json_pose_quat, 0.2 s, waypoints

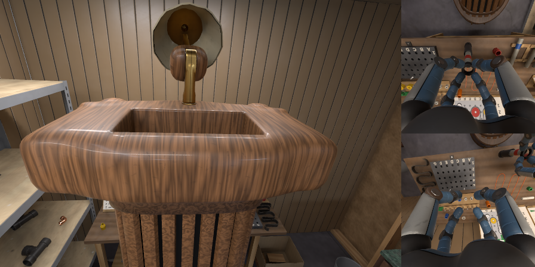R 500 -341 359, 0 0 -100, 77 64 0, 46, tips 0 -33 179, 32 0 179, 0 32 179, -32 0 179. L 407 -130 220, 0 0 -100, -71 71 0, 31, tips 0 26 179, 25 0 178, 0 -24 178, -25 0 178. Base. Camera -524 14 1127, 92 -10 -39, -8 -100 5
{"right": {"position": [0.500, -0.341, 0.359], "rotation": [0.000, -0.422, -0.907, -0.001], "gripper": 0.046, "thumb": [0.000, -0.033, 0.179], "index": [0.032, 0.000, 0.179], "middle": [0.000, 0.032, 0.179], "ring": [-0.032, 0.000, 0.179]}, "left": {"position": [0.407, -0.130, 0.220], "rotation": [0.002, 0.383, -0.924, 0.000], "gripper": 0.031, "thumb": [0.000, 0.026, 0.179], "index": [0.025, 0.000, 0.178], "middle": [0.000, -0.024, 0.178], "ring": [-0.025, 0.000, 0.178]}, "base": [0.000, 0.000, 0.000]}

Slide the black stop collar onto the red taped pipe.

{"right": {"rotation": [0.001, -0.422, -0.907, -0.001], "thumb": [0.000, -0.034, 0.179], "index": [0.033, 0.000, 0.179], "middle": [0.000, 0.033, 0.179], "ring": [-0.033, 0.000, 0.179]}, "left": {"position": [0.402, -0.131, 0.216], "gripper": 0.016, "thumb": [0.000, 0.021, 0.176], "index": [0.018, 0.000, 0.175], "middle": [0.000, -0.017, 0.175], "ring": [-0.018, 0.000, 0.175]}}
